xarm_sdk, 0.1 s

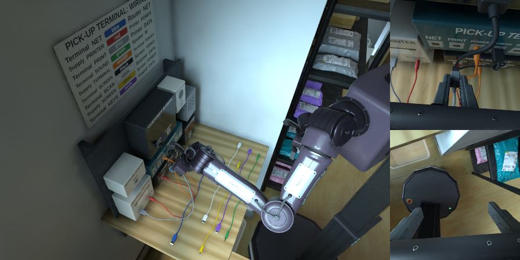R 263 -20 110, 2 -17 -99, 35 -92 16, 110. L 425 578 178, 48 32 -82, 55 -83 0, 15. Base. Camera -181 835 1110, 59 -35 -73, -51 -86 0
right.set_servo_cartesian([262.7, -20.1, 109.5, 170.6, 2.2, 20.6])
right.set_gripper_position(850)
left.set_servo_cartesian([425.3, 578.4, 177.7, -180.0, -34.9, 33.7])
left.set_gripper_position(115)
base.move(0.0, 0.0, 0.0)

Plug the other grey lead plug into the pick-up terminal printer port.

right.set_servo_cartesian([262.8, -20.2, 109.4, 170.7, 2.3, 20.6])
left.set_servo_cartesian([440.7, 587.6, 173.2, -180.0, -35.0, 33.5])
left.set_gripper_position(0)
